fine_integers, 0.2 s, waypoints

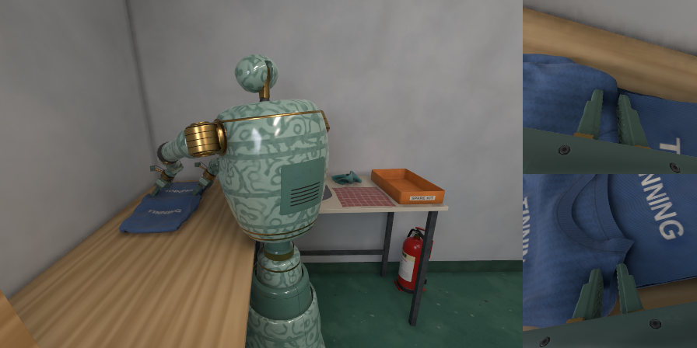R 564 156 857, 38 56 -74, 83 -56 0, 18. L 691 345 857, 39 55 -74, 83 -55 3, 19. Base. Camera -710 495 1357, 81 -49 -31, -53 -85 -4
56429,15596,85729,-23419,-12486,-9082,1832,69092,34539,85739,-23421,-12738,-9265,1865,0,0,0

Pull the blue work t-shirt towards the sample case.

56305,15720,85672,-23427,-12504,-9083,1038,68951,34666,85671,-23422,-12742,-9250,1081,-4,-1,-1
